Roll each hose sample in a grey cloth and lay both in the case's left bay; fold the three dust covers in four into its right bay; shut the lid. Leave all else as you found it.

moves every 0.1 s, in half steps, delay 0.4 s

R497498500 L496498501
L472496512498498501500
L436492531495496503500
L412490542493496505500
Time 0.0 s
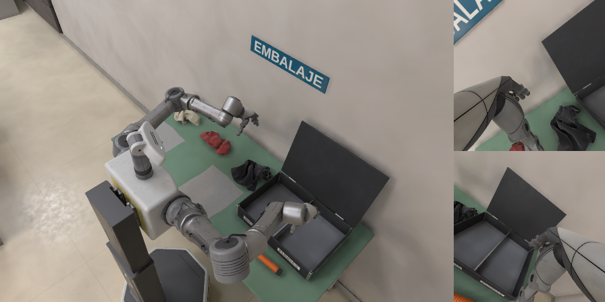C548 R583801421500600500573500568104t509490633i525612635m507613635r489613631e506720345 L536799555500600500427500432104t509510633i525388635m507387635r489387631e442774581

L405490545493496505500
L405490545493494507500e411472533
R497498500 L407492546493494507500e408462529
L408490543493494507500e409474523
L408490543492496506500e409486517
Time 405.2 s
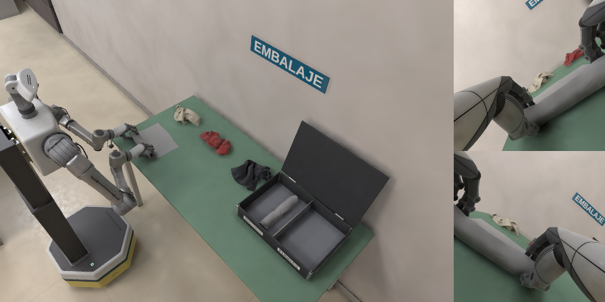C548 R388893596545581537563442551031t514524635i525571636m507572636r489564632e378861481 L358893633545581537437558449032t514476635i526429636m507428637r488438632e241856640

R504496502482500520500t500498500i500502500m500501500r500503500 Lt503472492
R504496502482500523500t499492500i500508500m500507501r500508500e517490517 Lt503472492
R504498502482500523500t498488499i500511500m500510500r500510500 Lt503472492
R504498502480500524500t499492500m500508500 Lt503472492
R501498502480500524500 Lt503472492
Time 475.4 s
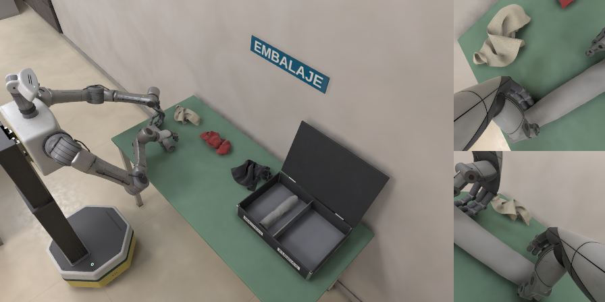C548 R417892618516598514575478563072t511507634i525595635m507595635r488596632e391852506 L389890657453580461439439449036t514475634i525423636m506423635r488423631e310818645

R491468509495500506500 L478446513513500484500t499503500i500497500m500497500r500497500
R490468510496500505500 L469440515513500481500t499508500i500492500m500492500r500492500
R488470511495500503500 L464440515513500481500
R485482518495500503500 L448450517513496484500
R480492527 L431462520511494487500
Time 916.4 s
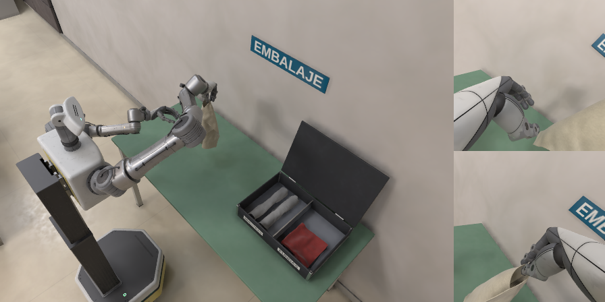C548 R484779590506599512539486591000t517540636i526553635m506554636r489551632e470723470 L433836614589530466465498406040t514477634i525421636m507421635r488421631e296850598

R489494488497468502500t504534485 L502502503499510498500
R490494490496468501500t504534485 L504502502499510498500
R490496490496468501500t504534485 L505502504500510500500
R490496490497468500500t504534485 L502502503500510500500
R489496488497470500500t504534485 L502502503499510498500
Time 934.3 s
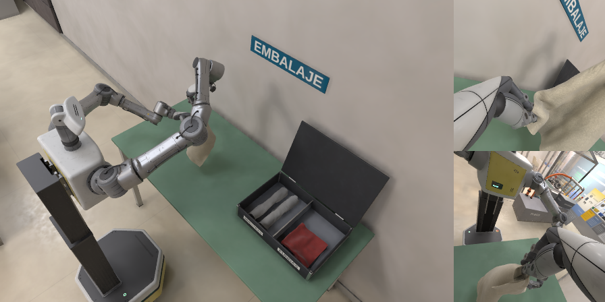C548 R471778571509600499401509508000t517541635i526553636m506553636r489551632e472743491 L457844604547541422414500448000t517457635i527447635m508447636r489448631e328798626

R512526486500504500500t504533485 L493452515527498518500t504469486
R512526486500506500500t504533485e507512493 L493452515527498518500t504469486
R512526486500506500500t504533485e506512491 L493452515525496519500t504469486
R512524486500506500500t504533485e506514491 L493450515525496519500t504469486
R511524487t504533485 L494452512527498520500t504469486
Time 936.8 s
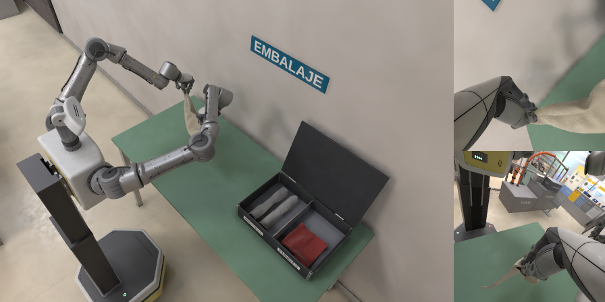C548 R480813569505599490406508532000t517541635i526553635m506553636r489551632e479760486 L452793625483596524420501440000t517457635i527447635m508448636r489448631e359706585

R489528515496508501500t504533485 L508468494529502521500t504469486e540522487
R490528514497508502500t504533485 L507468495529502521500t504469486e538526488
R490530514495508503500t504533485 L508470494529502521500t504469486e540528487
R490528514496506501500t504533485 L508472497527500520500t504469486e539528490
R493516510497504500500t504533485 L503482498518500515500t504469486e528524495
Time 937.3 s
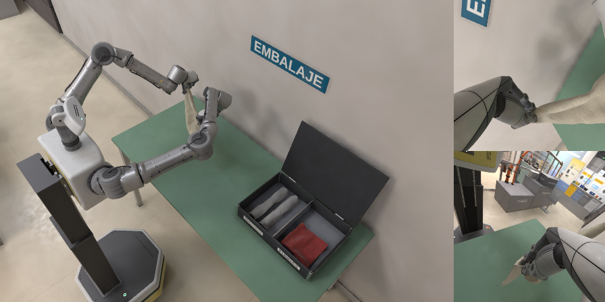C548 R478822574503599484408509538000t517541635i526553635m506553636r489551632e477764492 L455784625465580548420500441000t517457635i527447635m508448635r489448631e367709580

Rt504533485 Lt504469486
Rt504533485 Lt504469486
Rt504533485 L494496499t504469486
R496498498t504533485 Lt504469486
Rt504533485 Lt504469486
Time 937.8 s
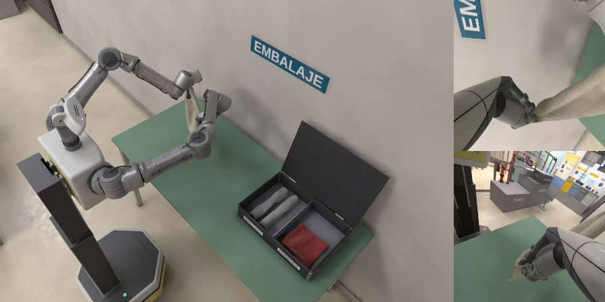C548 R477828577501598481410509542000t517541635i526553635m506553636r489551632e475768496 L457778625455564562419500441000t517457635i527447635m508448635r489448631e373713578

Rt504533485 Lt504469486
R496498501t504533485 L497500502t504469486
Rt504533485 Lt504469486
Rt504533485 Lt504469486
Rt504533485 Lt504469486
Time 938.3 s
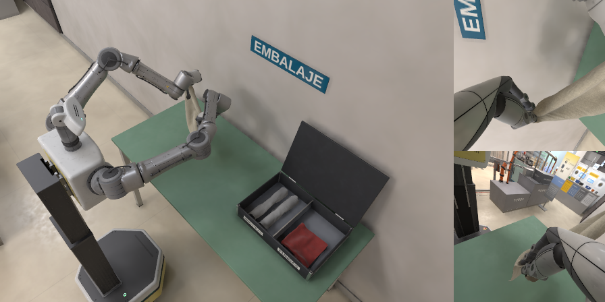C548 R477828577501598481410509542000t517541635i526553635m506553636r489551632e476768496 L456778625455564562419500441000t517457635i527447635m508448635r489448631e373713578

Rt504533485 Lt504469486
Rt504533485 Lt504469486
Rt504533485 Lt504469486
Rt504533485 Lt504469486
Rt504533485 Lt504469486
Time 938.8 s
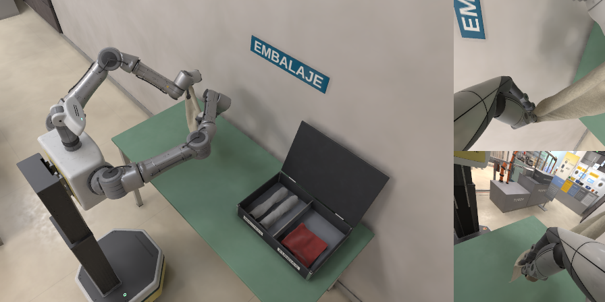C548 R477828577501598481410509542000t517541635i526553635m506553636r489551632e475768497 L456778625455564562419500441000t517457635i527447635m508448635r489448631e373713578

Rt504533485 Lt504469486
Rt504533485 Lt504469486
Rt504533485 Lt504469486
Rt504533485 Lt504469486
Rt504533485 Lt504469486
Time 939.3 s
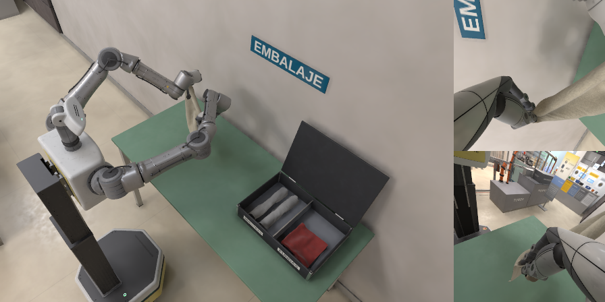C548 R477828577501598481410509542000t517541635i526553635m506553636r489551632e475768497 L456778625455564562419500441000t517457635i527447635m508448635r489448631e373713578

Rt504533485 Lt504469486
Rt504533485 Lt504469486
Rt504533485 Lt504469486
Rt504533485 Lt504469486
Rt504533485 Lt504469486
Rt504533485 Lt504469486
Rt504533485 Lt504469486
Rt504533485 Lt504469486
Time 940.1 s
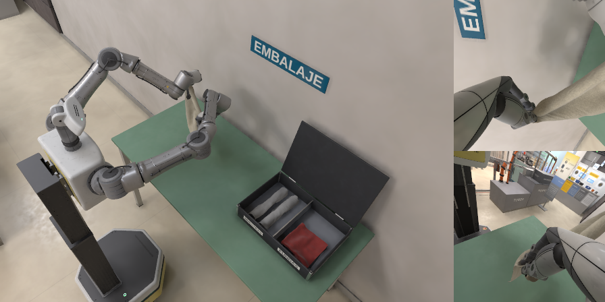C548 R477828577501598481410509542000t517541635i526553635m506553636r489551632e475768497 L456778625455564562419500441000t517457635i527447635m508448635r489448631e373713578

Rt504533485 Lt504469486
Rt504533485 Lt504469486
Rt504533485 Lt504469486
Rt504532486m500491495r500501500 Lt504469486
R496500501t502520491i497493496m500499497r500507500 Lt504469486
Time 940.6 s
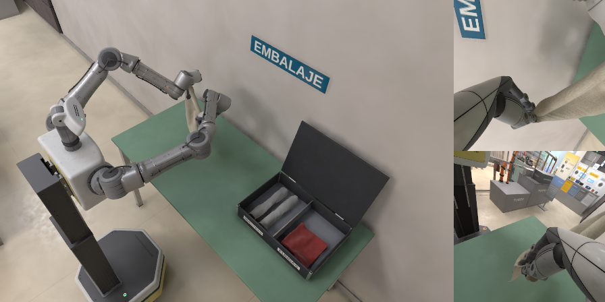C548 R477828577501598481410509542000t517541635i526553635m506553636r489551632e475768497 L456778625455564562419500441000t517457635i527447635m508448635r489448631e373713578

R494502502500502500500t499499497i500512501m501514500r500520502 Lt504469486
R492504503t498486499i500520500m500519500r500523501 Lt504469486
R494504502500502500500t497481500i500521501m500517500r500514499 Lt504469486
R495502503t497484501i499515499m500512500r500509498 Lt504469486
R495502503500502500500t499494500i499505499 Lt504469486
R494502502r500503500 Lt504469486
R494502502 Lt504469486
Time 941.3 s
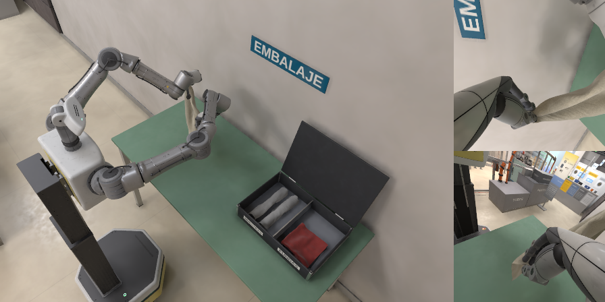C548 R476829578500598481410509543023t515532634i525571636m507571635r489573633e475769497 L456778625455564562419500441000t517457635i527447635m508448635r489448631e373713578

R494502502500502500500 Lt504469486
R495502503 Lt504469486
R495504503500502500500 Lt504469486
R494504502498506501500t500497500i500502500m500502500r500503500 Lt504469486
R501502494497518502500i500503500 Lt504469486
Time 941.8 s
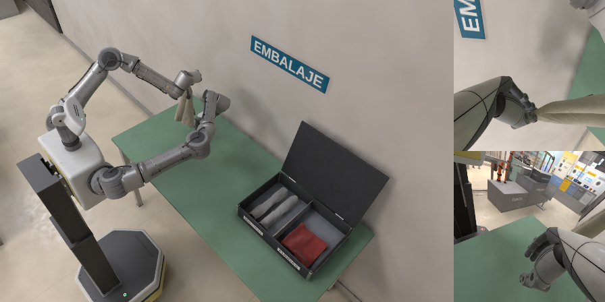C548 R476830579500598481411508544035t514526634i524576635m507576635r488576631e475769498 L456778625455564562419500441000t517457635i527447635m508448635r489448631e373713578

R509500489498528504500m500502500e511498480 Lt504469486
R512498486499532506500e514498475 Lt504469486
R512498486499534506500e515498472 Lt504469486
R512500486498536504500 Lt504469486
R511500487496536505500 Lt504469486
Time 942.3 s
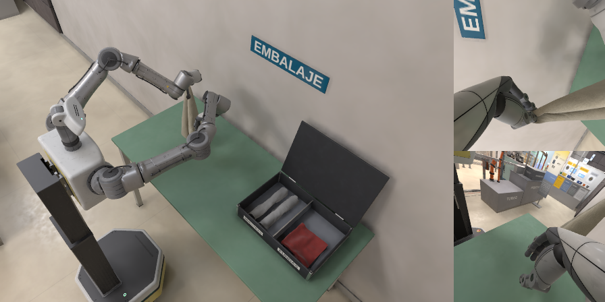C548 R476831579495598479417508555039t514523634i524579635m507578635r488579631e476770496 L456778625455564562419500441000t517457635i527447635m508448635r489448631e373713578

R511500487497534507500 Lt504469486
R511500487500532507500 Lt504469486
R509502491501530512500 Lt504469486
R505506497503528518500 Lt504469486
R502510499505528521500 Lt504469486
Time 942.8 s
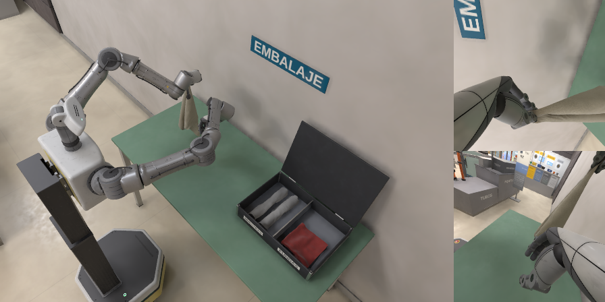C548 R480832576483597480439506579040t514523634i525579635m507579635r488579631e481768485 L456778625455564562419500441000t517457635i527447635m508448635r489448631e373713578

R502510499506528523500e509524481 L496498501t504469486
R502510499503526522500e504522485 Lt504469486
R503508498503528522500e507526483 Lt504469486
R500510497505528521500e508526477 Lt504469486
R500508497505528521500 Lt504469486
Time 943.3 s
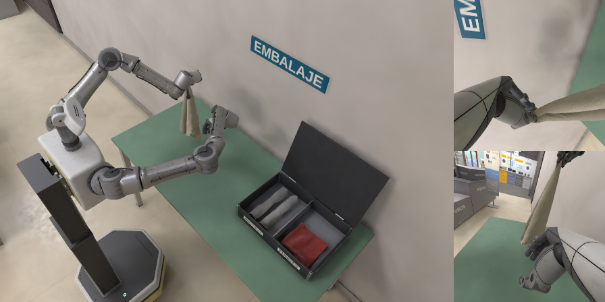C548 R481834575463592490463495593040t514523634i525579635m507579635r488579631e484772477 L456778625455564562419500441000t517457635i527447635m508448635r489448631e373713578

R500510497505526521500 Lt504469486
R502510499505526521500 Lt504469486
R500510497505528521500e504542468 Lt504469486
R500510497505528521500 Lt504469486
R499512496505528524500e501542467 Lt504469486
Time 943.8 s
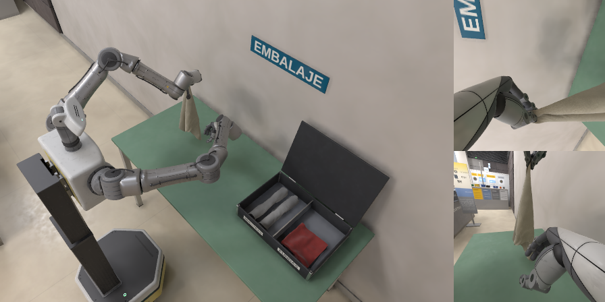C548 R482836576444583505490487599040t514523634i525579635m507579635r488579631e486777468 L456778625455564562419500441000t517457635i527447635m508448635r489448631e373713578

R499510498503526522500e499544471 Lt504469486
R495510503505526521500 Lt504469486
R492512506505526521500 Lt504469486
R489514505504526519500e497534482 Lt504469486
R492512506504526519500 Lt504469486
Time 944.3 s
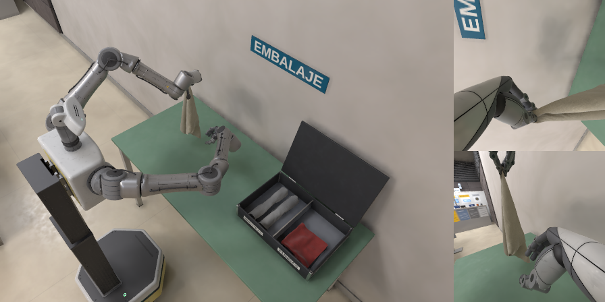C548 R483839576432569525519484597040t514523634i525579635m507579635r488579631e488787458 L456778625455564562419500441000t517457635i527447635m508448635r489448631e373713578

R492512506505526521500 Lt504469486
R489512505505526521500 Lt504469486
R489512505504526519500e496520488 Lt504469486
R490512507504526519500 Lt504469486
R489512508505526521500 Lt504469486
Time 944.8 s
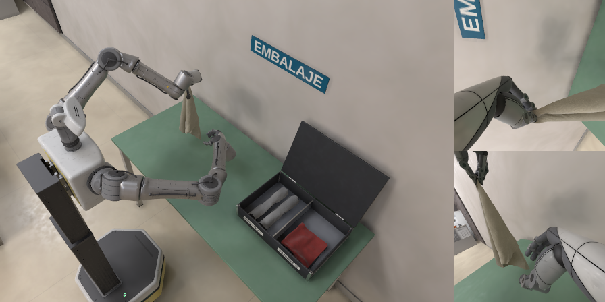C548 R481842578428554545545487588040t514523634i525579635m507579635r488579631e487793452 L456778625455564562419500441000t517457635i527447635m508448635r489448631e373713578

R489512508505526521500 Lt504469486
R489512508504526519500 Lt504469486
R489510505503524518500 Lt504469486
R492504503503514510500 Lt504469486
Lt504469486
